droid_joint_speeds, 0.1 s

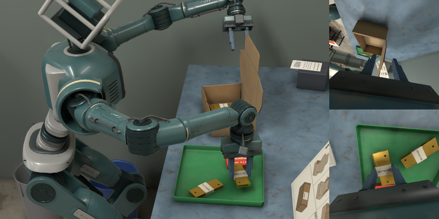R joints 110 60 -111 86 -80 88 -70, 494 -383 43, -1 -1 -100, -100 -7 1, 40. L joints 99 31 -79 43 -51 95 -70, 604 187 194, -2 -71 -70, 100 -1 -2, 44. Torso joints 238. Base. Camera 204 -1674 1040, 5 86 -51, 100 -8 -4

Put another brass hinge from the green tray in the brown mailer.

[0.07, -0.34, 0.24, -0.01, 0.13, 0.24, -0.83, 0.72, 0.00, 0.00, 0.00, 0.00, 0.00, 0.00, 0.00, 0.60, 0.001, 0.000, 0.000, 0.00]
